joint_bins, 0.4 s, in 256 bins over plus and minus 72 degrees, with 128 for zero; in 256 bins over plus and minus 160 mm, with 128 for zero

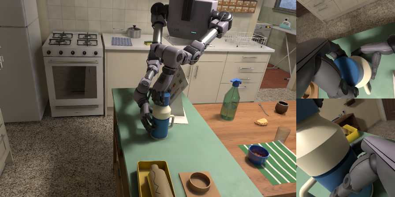R joints 32 -16 47 57 -38 -7, 634 93 900, 2 90 -43, 100 -2 0, 86, tips 16 -4 125, 25 98 126, 5 97 126, -15 94 122, -38 94 107. L joints 53 -18 56 -7 -97 -17, 635 99 1056, -35 19 -92, -81 42 40, 66, tips 16 -8 124, 24 -89 125, 5 -90 125, -14 -83 122, -35 -82 110. Torso joints 556. Base. Camera 1611 451 1582, -81 -36 -46, -44 89 8

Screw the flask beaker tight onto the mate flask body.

128 128 128 128 128 128 189 128 128 128 128 128 128 128 128 128 128 128 128 128 128 128 135 129 117 144 119 46 137 127 130 129 128 126 129 128 128 128 128 128 128 128 128 128 128 128 128 128
